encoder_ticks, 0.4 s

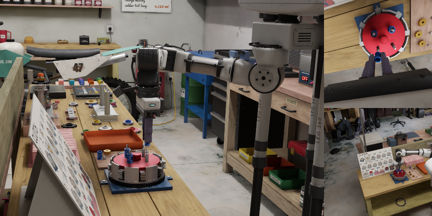R joints 49 95 -83 110 97 -95 -106, 700 57 143, 0 0 -100, -20 -98 0, 16. Torso joints 673. Base. Camera 1221 1221 511, -43 -88 -22, -90 43 2
2600,3129,1108,3304,3155,966,845,16,673,0,0,2048

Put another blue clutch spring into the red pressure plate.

2600,3124,1106,3305,3151,967,843,0,673,0,0,2048
